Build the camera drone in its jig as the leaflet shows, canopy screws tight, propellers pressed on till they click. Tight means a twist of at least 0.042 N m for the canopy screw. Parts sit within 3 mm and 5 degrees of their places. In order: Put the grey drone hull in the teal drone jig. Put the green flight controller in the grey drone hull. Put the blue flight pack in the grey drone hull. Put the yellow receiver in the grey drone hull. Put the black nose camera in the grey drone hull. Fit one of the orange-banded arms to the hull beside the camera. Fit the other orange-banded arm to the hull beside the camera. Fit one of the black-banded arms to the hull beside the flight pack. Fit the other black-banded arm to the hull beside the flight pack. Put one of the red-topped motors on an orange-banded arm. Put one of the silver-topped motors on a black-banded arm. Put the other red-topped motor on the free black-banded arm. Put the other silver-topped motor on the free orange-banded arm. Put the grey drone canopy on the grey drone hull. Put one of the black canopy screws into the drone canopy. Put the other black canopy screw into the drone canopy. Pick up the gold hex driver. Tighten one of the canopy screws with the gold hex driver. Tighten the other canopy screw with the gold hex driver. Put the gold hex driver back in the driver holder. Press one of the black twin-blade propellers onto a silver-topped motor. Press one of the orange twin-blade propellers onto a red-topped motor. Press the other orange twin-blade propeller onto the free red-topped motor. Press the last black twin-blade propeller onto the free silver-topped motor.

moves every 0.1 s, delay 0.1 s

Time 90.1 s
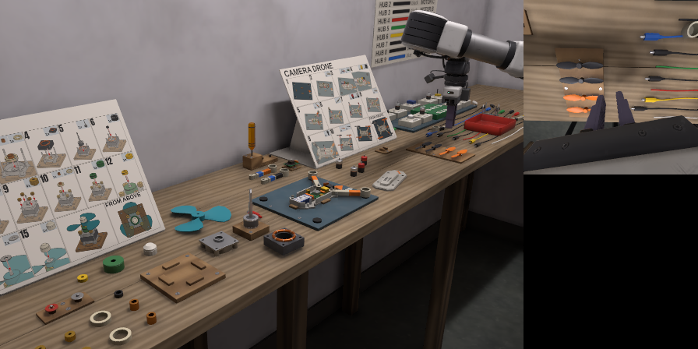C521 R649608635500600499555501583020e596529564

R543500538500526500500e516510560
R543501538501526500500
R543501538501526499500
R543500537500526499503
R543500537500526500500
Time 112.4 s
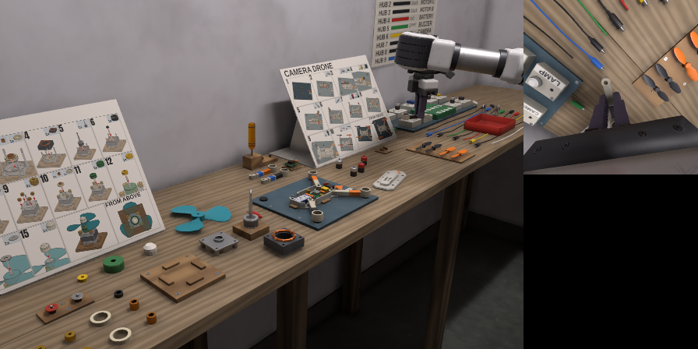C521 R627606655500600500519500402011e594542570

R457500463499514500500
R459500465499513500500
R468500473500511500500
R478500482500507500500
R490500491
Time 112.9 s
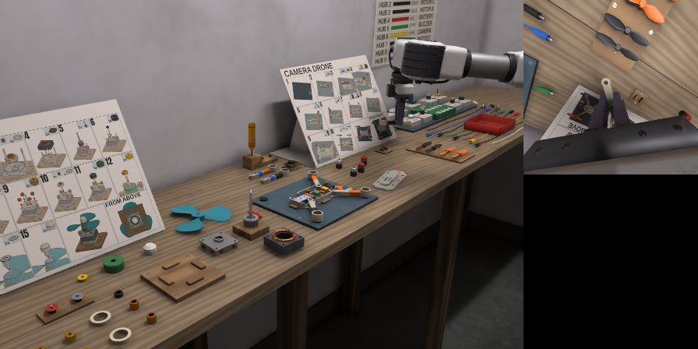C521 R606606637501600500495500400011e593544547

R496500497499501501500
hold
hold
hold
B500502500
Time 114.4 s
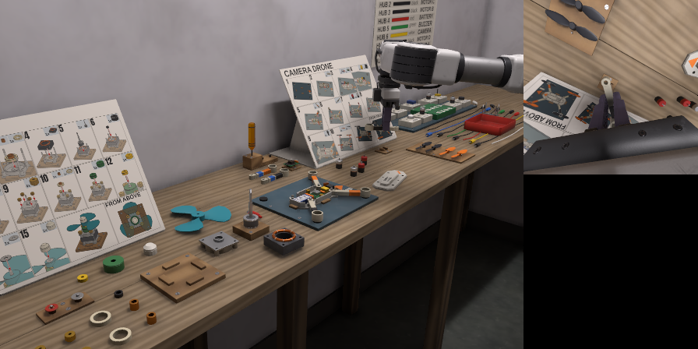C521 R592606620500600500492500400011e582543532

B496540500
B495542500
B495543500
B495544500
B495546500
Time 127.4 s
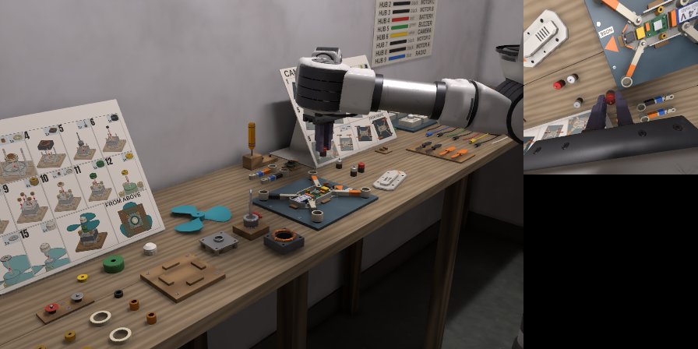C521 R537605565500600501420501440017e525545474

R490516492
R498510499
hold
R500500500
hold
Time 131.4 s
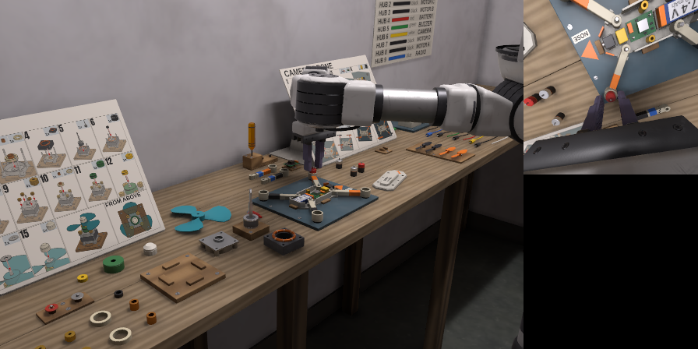C521 R532614560500600501418500442026e525549469

R530488539500493501500e505494540
R534496544500492500503e508497547
R535503545500492500500e511501550
R532506542500492500500e513504547
R523512529500494500500
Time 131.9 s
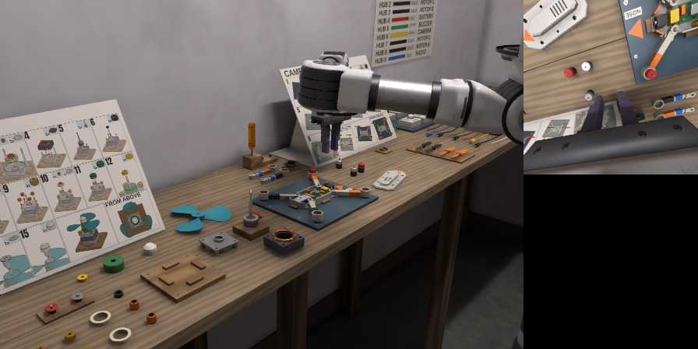C521 R547609579500600500426500433026e528547490

R512515515
R503511505501499500500
R501505501
hold
hold
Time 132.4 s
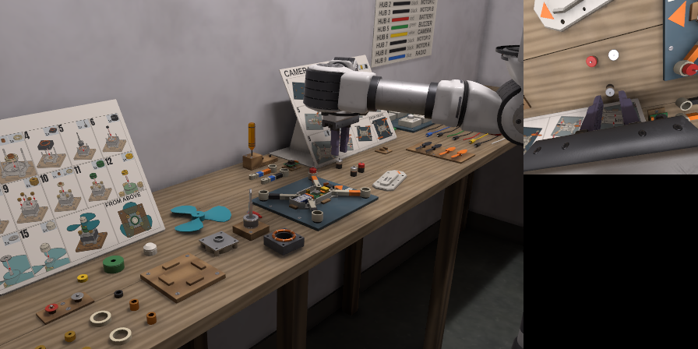C521 R553614587500600501430500429029e531550499

hold
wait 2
R501507500
R501514501
R501517501
R500515500
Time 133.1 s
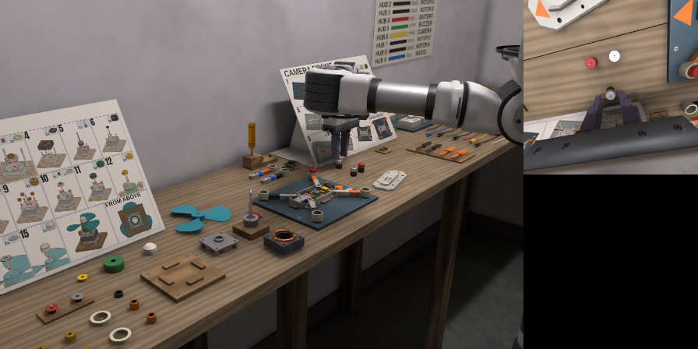C521 R554618587500600501430500429029e531551499

R500509499
hold
R500500500
R500500500500500500483
hold
hold
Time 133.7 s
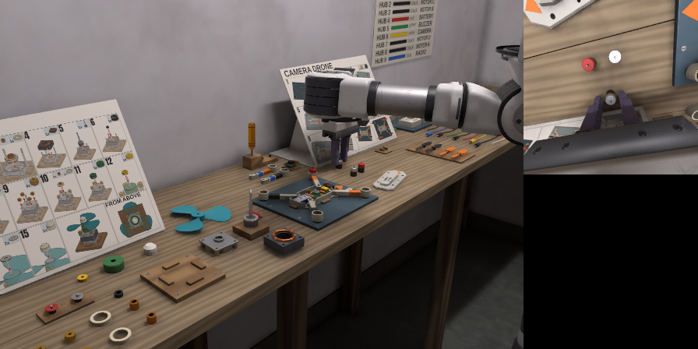C521 R554621587500600501430501429027e531553499

hold
hold
hold
R500492500
R500482500
R497468497500499500500
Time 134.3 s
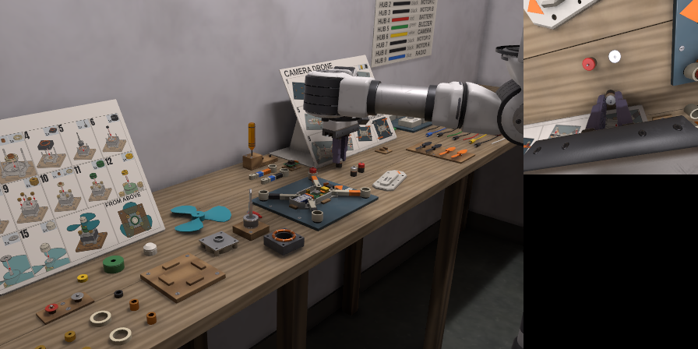C521 R554618587500600501430501429017e531551499

R493460492500497500500
R482467480500493500500
R471482468500489500500
R465494461500487499500
R463498459499486500500
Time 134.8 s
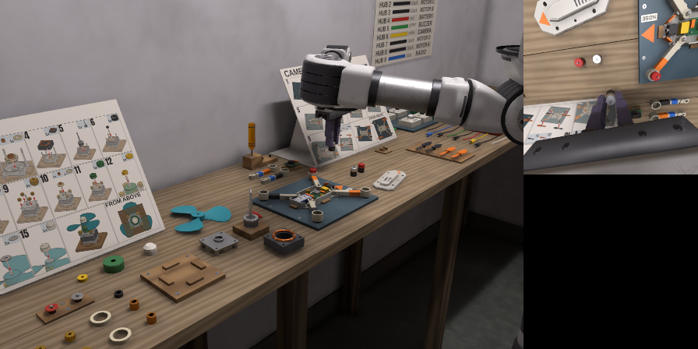C521 R543605575500600501440501420017e527544485

R463500459499486500500
R463500459500487500500
R463500459500487500500
R464500459500486500500
R464500459499486500500
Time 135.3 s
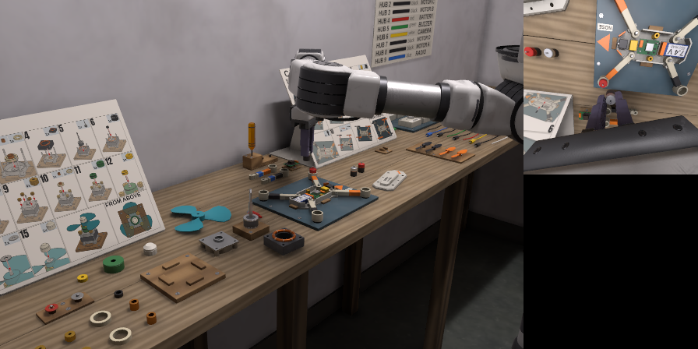C521 R525604556500600501459501409017e525544467

R463500459499487500500
R463500459500487500500e504504466
R464501460500486500500
R466506462500487500500
R469512466500489500500
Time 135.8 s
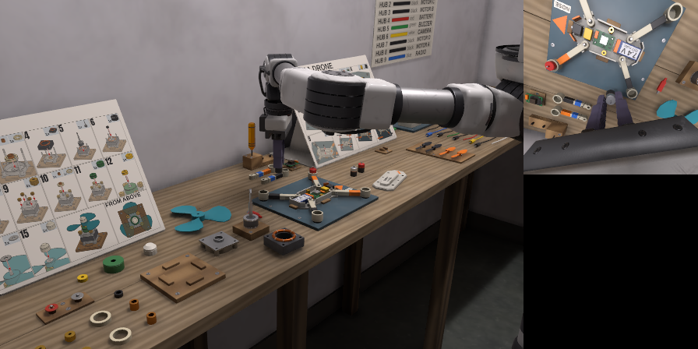C521 R507605535500600501483501401017e527545448

R480516477500493500500
R491516490
R498511498
hold
R500500500500499500500
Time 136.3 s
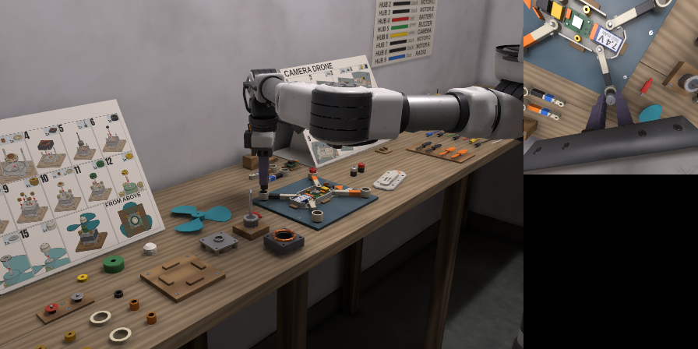C521 R499612527500600501491501400017e529548441

hold
hold
R500500500
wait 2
R499501501
R499502501500501500500
R499504501
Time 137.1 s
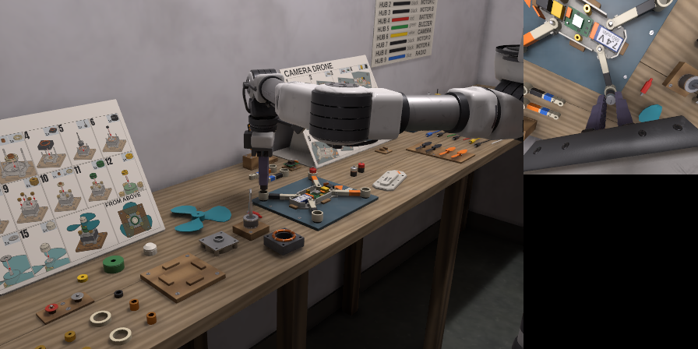C521 R499612527500600501492501400017e528548441

R500504500
R500504500
R500503500
R500503500
R500503500
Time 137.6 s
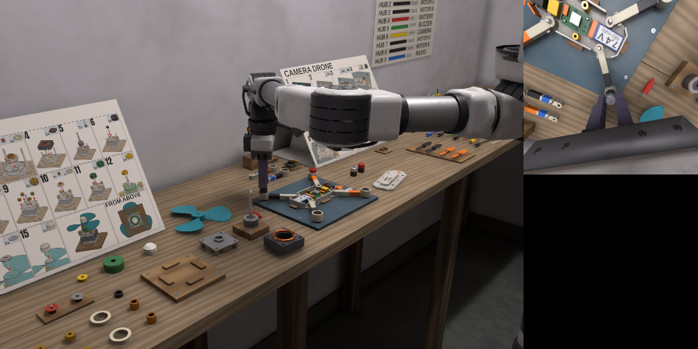C521 R499613527500600501491501400017e528549441

hold
hold
hold
R500503500
R500506500
R500508500
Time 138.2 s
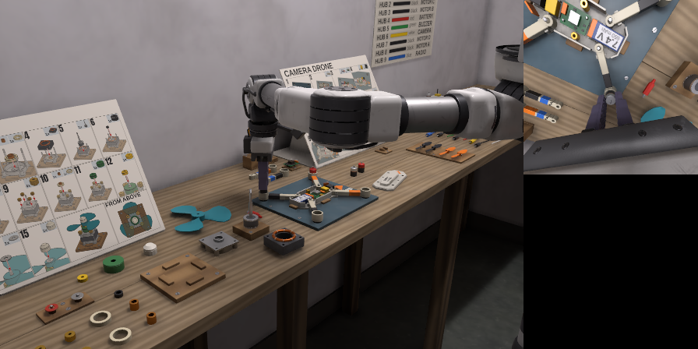C521 R499615527500600501491501400017e528550441

R500507500
R500505500
hold
hold
R500501500500500500510
R500501500500500500509
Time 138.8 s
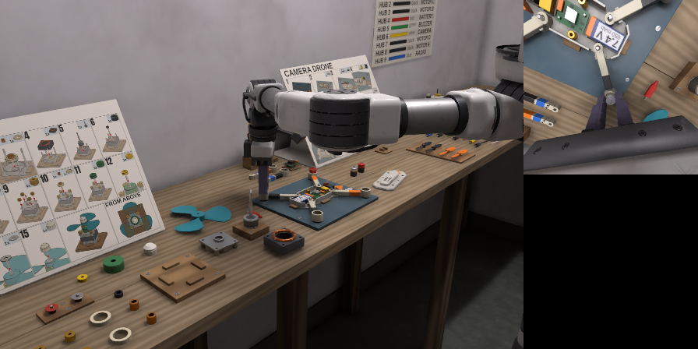C521 R499617527500600501491501400017e528551441

hold
hold
hold
hold
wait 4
R500492500
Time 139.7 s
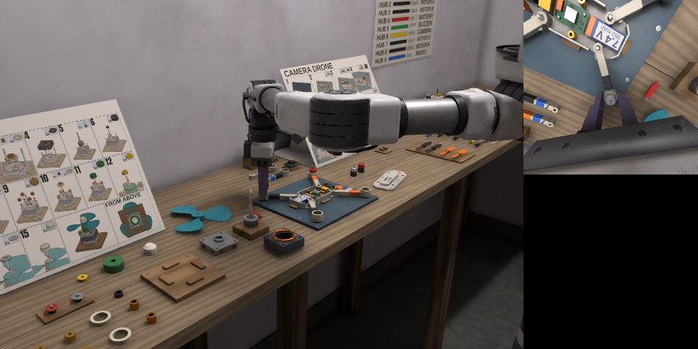C521 R499617527500600501491501400026e528551441

R502484502
R510478509500498500500
R522478517500497500500
R533485525500496500500
R539494530500494500500
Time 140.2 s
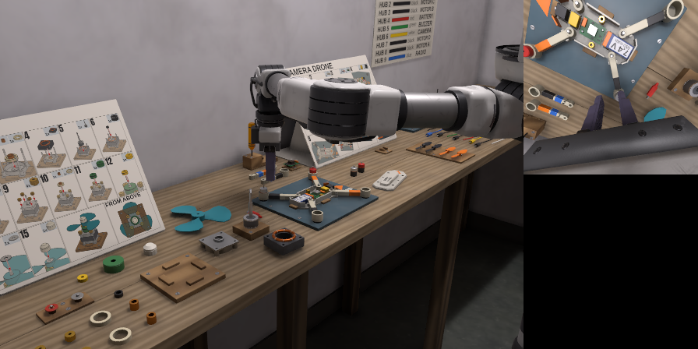C521 R505609532500600501494501400026e528547443

R542500533500494500500
R543501534500494500500
R544501533500494500500
R543500533500494499500
R543500533500494499500
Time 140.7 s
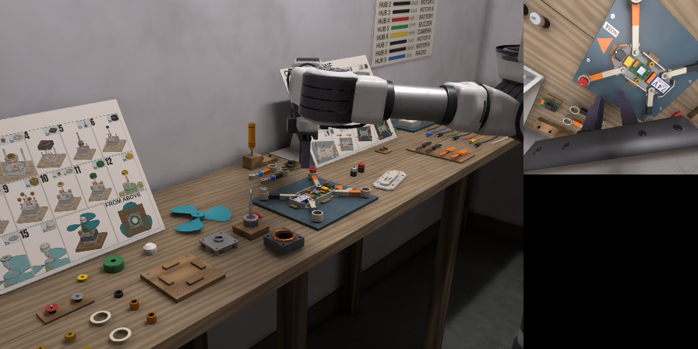C521 R527608549499600501505501400026e526545456

R543500533500494500503
R543500533500494500500
R542500533500494500500e503503542
R542500534500494500500
R542501533501494500500
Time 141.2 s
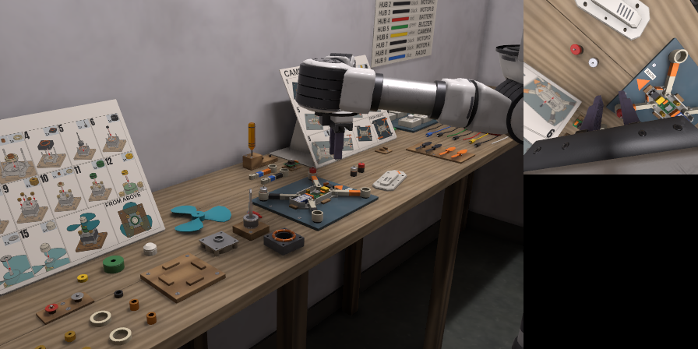C521 R549608566500600500516500401029e526544476

R541504532501494500500
R537508528500495500500
R525513519500496500500
R512515509
R503510503
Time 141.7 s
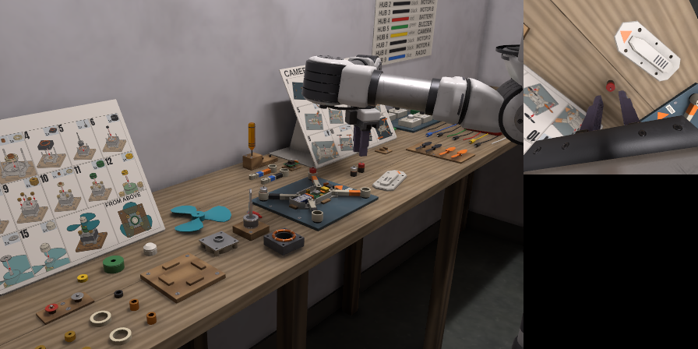C521 R567612580499600500525500403029e530546496

hold
hold
R500500500
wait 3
R501504499
R503508498
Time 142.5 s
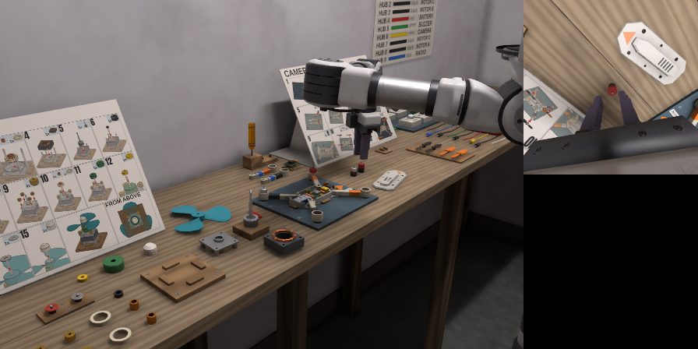C521 R567614580500600501525501403029e530547497

R503512498
R502513499
R501512499
R500510500
hold
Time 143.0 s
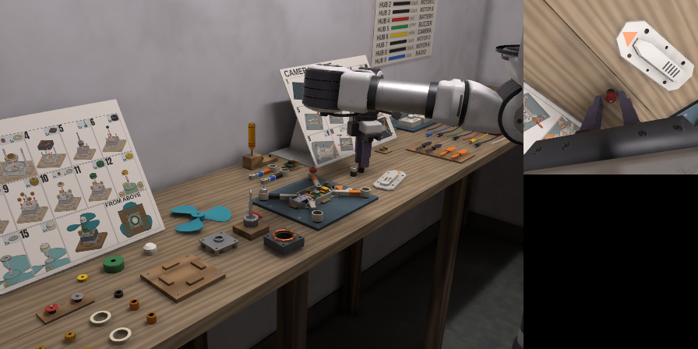C521 R568620579500600501525501403029e530550497

R500502500
hold
R500500500500500500483
hold
hold
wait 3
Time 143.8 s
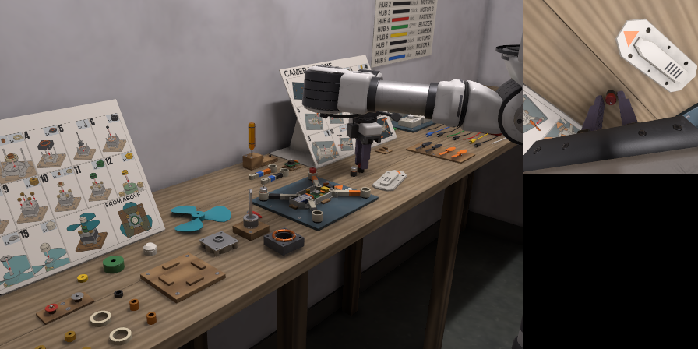C521 R568621579500600501525501403018e530550497

hold
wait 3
R500492500
R500483499
R498468497500499500500
R496460492500497499500
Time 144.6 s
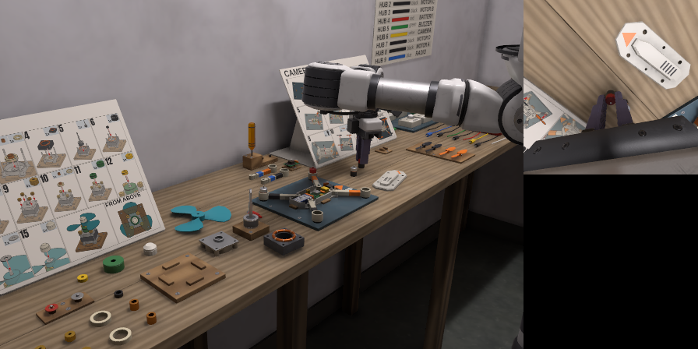C521 R568614579500600501526501403017e530547496

R489466477500493499500
R482481462500489500500
R477493454500486500500
R476498452499484500500
R477500451499484500500e495500446
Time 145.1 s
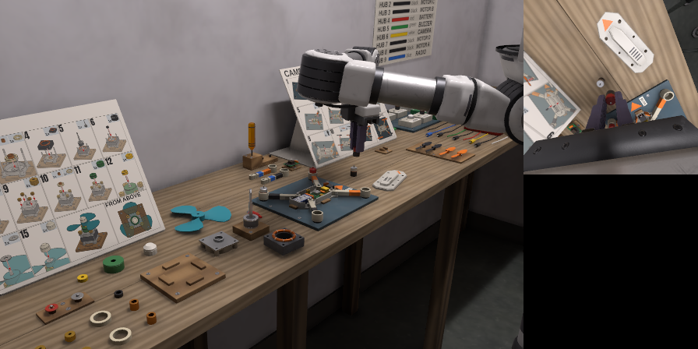C521 R560604563500600502542502409017e527541481

R477500451499485500500
R476500451500485499500
R476500452500485499500
R477500452499484500500
R477500452499484500500
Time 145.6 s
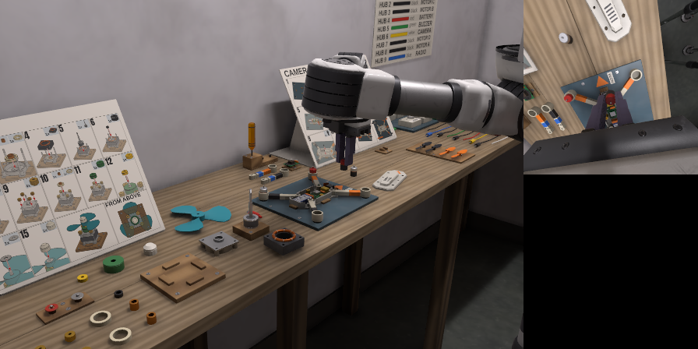C521 R548604538500600502565501424017e527541451

R476500451500485500500
R476500451500485500500
R477500451499485500500
R477501452499485500500
R478507455500486500500
